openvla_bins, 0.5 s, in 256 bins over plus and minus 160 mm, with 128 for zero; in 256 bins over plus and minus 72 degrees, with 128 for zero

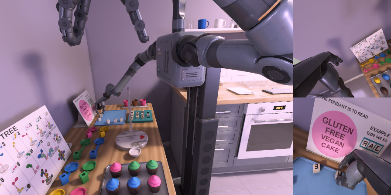R -392 125 1271, 8 99 6, -99 7 8, 13, tips 17 25 124, 25 66 125, 6 44 75, -13 40 67. L -64 -107 261, 3 95 31, 97 -10 21, 96, tips 17 13 122, 29 -106 123, 6 -107 125, -18 -107 121. Base. Camera 549, -3 -95 -31

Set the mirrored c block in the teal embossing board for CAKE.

128 135 131 128 127 127 0 128 131 128 128 124 127 128 128 128 128 128 128 128 128 128 128 128 128 255 128 128 128 128 128 128 128 128 128 128 128 128 128 128 128
